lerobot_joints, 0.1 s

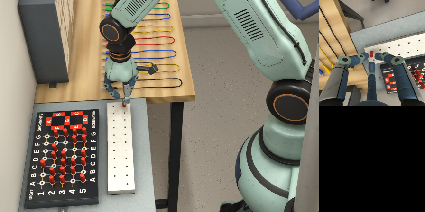R joints 9 27 111 2 35 -78, 440 -72 65, 0 0 -100, 40 92 0, 18, tips 0 -18 146, 14 8 146, -14 8 146. Torso joints 288. Base. Camera 57 838 1036, 20 -67 -72, -96 -29 1
{"j1.pos": 9.1, "j2.pos": 26.5, "j3.pos": 111.4, "j4.pos": 2.2, "j5.pos": 35.5, "j6.pos": -77.5, "grip.pos": 12, "thumb_x.pos": 0.0, "thumb_y.pos": -17.6, "thumb_z.pos": 146.4, "index_x.pos": 14.2, "index_y.pos": 8.2, "index_z.pos": 146.2, "middle_x.pos": -14.4, "middle_y.pos": 8.0, "middle_z.pos": 146.1, "t1.pos": 288.4, "forward.pos": 0.0, "left.pos": 0.0, "turn_left.pos": 0.0}

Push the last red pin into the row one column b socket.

{"j1.pos": 9.3, "j2.pos": 26.5, "j3.pos": 111.4, "j4.pos": 1.8, "j5.pos": 35.6, "j6.pos": -77.4, "grip.pos": 13, "thumb_x.pos": 0.0, "thumb_y.pos": -17.6, "thumb_z.pos": 146.4, "index_x.pos": 13.9, "index_y.pos": 8.0, "index_z.pos": 145.6, "middle_x.pos": -14.7, "middle_y.pos": 8.1, "middle_z.pos": 146.2, "t1.pos": 288.4, "forward.pos": 0.0, "left.pos": 0.0, "turn_left.pos": 0.0}
